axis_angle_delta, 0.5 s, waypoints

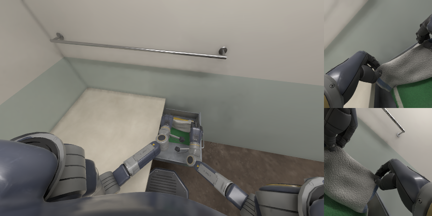R 477 -150 831, 85 -4 -53, 53 -3 85, 0, tips 17 45 122, 20 61 126, 4 60 127, -13 52 122, -28 54 109. L 488 9 840, 51 -3 -86, -86 5 -51, 3, tips 17 -44 121, 20 -63 126, 3 -61 126, -12 -56 123, -27 -57 109. Base. Head 9 54. Camera 105 10 1525, 57 9 -81, 15 -99 0

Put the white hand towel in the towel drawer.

right position: -11.7 0.6 -5.2; rotation: 0.03 1.00 0.01 22.7; gripper: 0.0; thumb: 0.1 2.1 -1.0; index: 0.0 -1.9 -0.7; middle: 0.1 -1.1 -0.5; ring: 0.0 0.0 0.0
left position: -11.6 0.7 -5.9; rotation: 0.06 1.00 0.01 18.2; gripper: 0.0; thumb: 0.2 -2.0 -1.0; index: 0.1 1.9 -0.7; middle: 0.2 0.8 -0.4; ring: 0.0 0.2 -0.1; little: 0.0 0.0 0.0
base: 0.0 0.0 0.0
